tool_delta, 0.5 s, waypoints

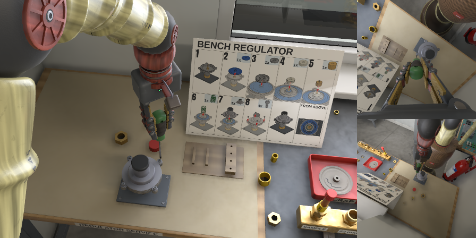R -41 692 522, 0 100 1, -89 1 -46, 30. Camera 950, 0 79 61, 100 -1 0

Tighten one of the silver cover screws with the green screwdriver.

R495500503499500362491
